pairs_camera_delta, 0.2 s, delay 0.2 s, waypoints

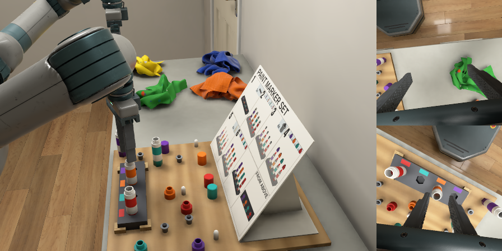R -160 71 1109, 4 87 50, -43 -44 79, 44. L -235 -237 1421, 4 86 50, -16 -49 86, 128. Camera 746, -4 -86 -50

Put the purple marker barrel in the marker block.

R: position x=-31 y=-62 z=+68 rotation rx=+0.0 ry=+0.3 rz=+0.3 | L: position x=+0 y=+0 z=+0 rotation rx=+0.0 ry=+0.0 rz=-0.1
